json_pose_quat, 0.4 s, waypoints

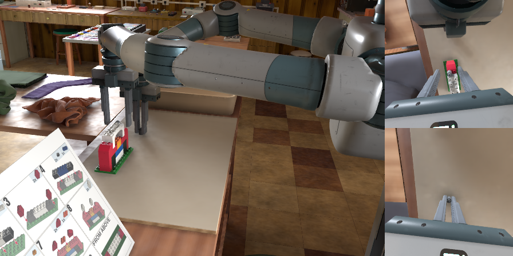R 729 -154 30, 0 0 -100, -100 1 0, 14. L 746 -16 114, -1 0 -100, -100 -8 1, 58. Base. Camera 254 974 580, 23 -89 -41, -96 -26 3
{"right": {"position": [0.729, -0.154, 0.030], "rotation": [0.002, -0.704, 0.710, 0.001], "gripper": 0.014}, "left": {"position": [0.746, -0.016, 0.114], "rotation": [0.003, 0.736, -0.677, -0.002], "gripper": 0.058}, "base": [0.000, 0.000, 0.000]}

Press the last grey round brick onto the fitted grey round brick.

{"right": {"position": [0.730, -0.149, 0.054], "rotation": [0.003, -0.705, 0.709, -0.001], "gripper": 0.000}, "left": {"position": [0.701, 0.010, 0.149], "rotation": [0.002, 0.735, -0.678, 0.001]}, "base": [0.000, 0.000, -0.001]}
